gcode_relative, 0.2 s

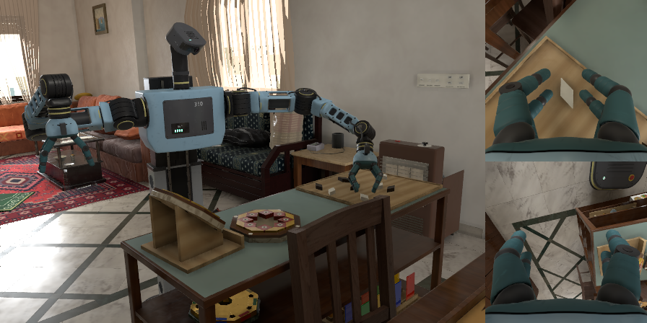R 337 -463 1061, 0 0 -100, 0 100 0, 112, tips 19 -66 131, 19 66 131, -19 66 131, -19 -66 131. L 547 480 879, 47 -38 -80, -62 -78 1, 44, tips 19 30 131, 19 -30 131, -19 -30 131, -19 30 131. Base. Camera 1638 -563 1342, -86 44 -24, 46 88 -4

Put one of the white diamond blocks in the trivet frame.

T2 G91 G1 X-0.7 Y-1.3 Z0.0 A0.0 B0.0 C0.0 S43.9
